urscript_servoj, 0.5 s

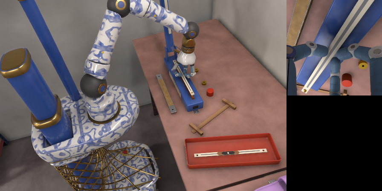R joints -37 39 -43 100 29 63 -12, 493 53 855, -16 1 -99, 98 -9 -16, 13, tips 0 -20 133, 11 7 130, -8 7 131. Torso joints 459. Camera 130 -788 1662, 11 70 -71, 94 -30 -15
servoj([-0.6508, 0.6756, -0.7503, 1.7383, 0.5111, 1.1042, -0.2109])
rq_move(232)
set_thumb([0.000, -0.020, 0.133])
set_index([0.011, 0.007, 0.130])
set_middle([-0.008, 0.007, 0.131])
set_torso([0.459])

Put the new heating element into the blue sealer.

servoj([-0.6384, 0.6945, -0.7367, 1.7441, 0.5236, 1.0812, -0.2219])
rq_move(255)
set_thumb([0.000, -0.016, 0.131])
set_index([0.010, 0.006, 0.130])
set_middle([-0.007, 0.003, 0.129])
